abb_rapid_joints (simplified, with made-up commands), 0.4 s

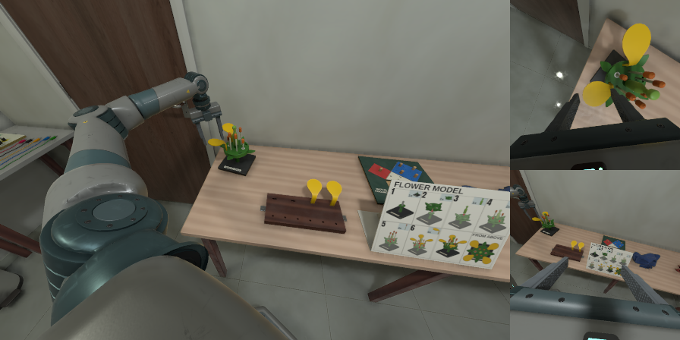R joints 30 100 35 123 -50 84 13, 352 -358 1480, 63 46 -62, 60 -80 2, 128. L joints 62 80 -56 87 -94 92 71, 529 652 1044, 8 -3 -100, 91 -41 9, 76. Torso joints 785. Base. Head 39 44. Camera 117 53 1514, 55 45 -70, 63 -77 0
T_ROB_R: MoveAbsJ [30.2,99.7,35.4,122.6,-49.8,83.8,13.5], v10, fine, tool0;
T_ROB_R: g_MoveTo 128.0;
T_ROB_L: MoveAbsJ [62.3,79.8,-56.0,86.6,-93.9,91.5,70.9], v10, fine, tool0;
T_ROB_L: g_MoveTo 75.8;
Set_torso [784.5];
Set_base [0.0,0.0,0.0];
Set_head [39.3,44.1];

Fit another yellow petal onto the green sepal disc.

T_ROB_L: MoveAbsJ [65.7,77.8,-54.3,94.3,-95.9,96.3,77.0], v150, fine, tool0;
